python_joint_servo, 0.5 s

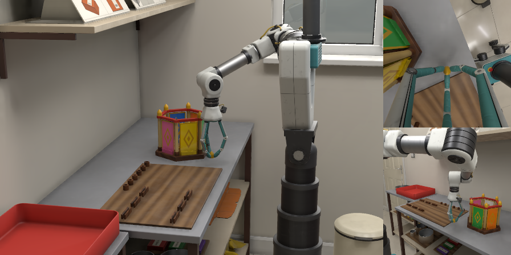R joints 93 75 -117 110 -100 65 90, 393 -353 47, 0 0 -100, -60 80 0, 14, tips 0 -14 198, 11 7 198, -11 6 199. Torso joints 359. Base. Camera -195 1854 793, 28 -92 -27, -96 -29 -1
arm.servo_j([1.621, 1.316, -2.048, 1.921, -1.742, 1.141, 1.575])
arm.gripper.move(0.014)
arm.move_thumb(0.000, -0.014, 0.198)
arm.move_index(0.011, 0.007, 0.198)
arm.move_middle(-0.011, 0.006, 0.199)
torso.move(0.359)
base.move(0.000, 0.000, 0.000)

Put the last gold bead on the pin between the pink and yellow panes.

arm.servo_j([1.808, 1.283, -1.916, 1.812, -1.556, 1.417, 1.448])
arm.gripper.move(0.000)
arm.move_thumb(0.000, -0.004, 0.195)
arm.move_index(-0.002, 0.000, 0.193)
arm.move_middle(0.003, -0.001, 0.193)
